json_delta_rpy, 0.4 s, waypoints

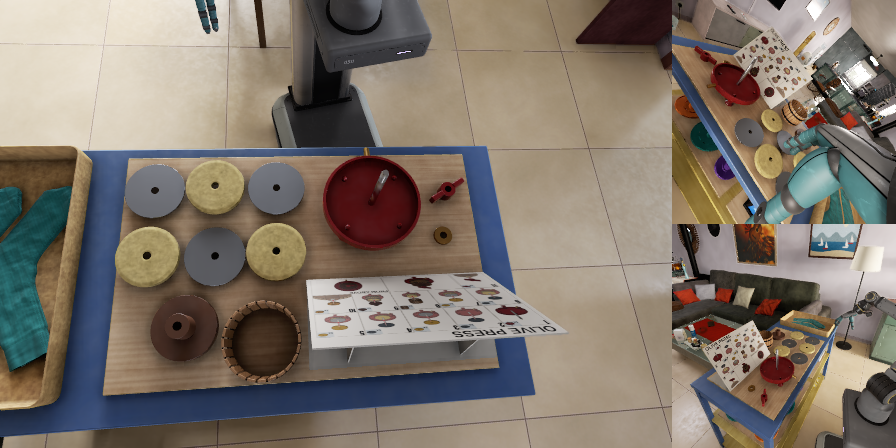R 223 -357 1124, 0 0 -100, 100 0 0, 81, tips 13 -10 103, 18 89 104, 3 90 105. Base. Camera 841 -343 1692, -27 16 -95, 27 96 9

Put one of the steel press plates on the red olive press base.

{"arm": {"position": {"x": 3.0, "y": -3.8, "z": -1.9}, "rotation": {"roll": 0.2, "pitch": 0.2, "yaw": 0.0}}, "base": {"forward": 57.2, "left": -70.9, "turn_left": -8.4}}
